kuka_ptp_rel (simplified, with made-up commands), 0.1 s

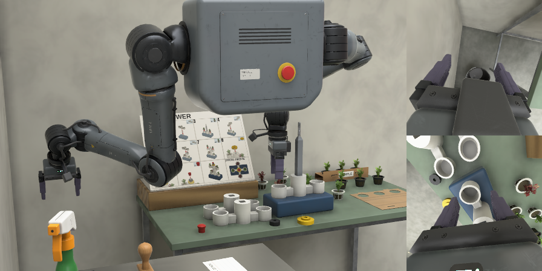R joints 86 50 -116 104 -61 -10 -113, 426 -290 146, 0 0 -100, 97 -26 0, 66. L joints 15 -11 38 104 55 -88 -95, 448 460 151, 43 0 -90, 0 -100 0, 94. Torso joints 559. Base. Camera -1228 534 624, 93 -31 -18, -32 -95 -2

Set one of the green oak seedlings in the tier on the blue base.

R: PTP_REL {A1 -0.10, A2 -0.11, A3 1.47, A4 -0.93, A5 -1.25, A6 0.57, A7 7.00}
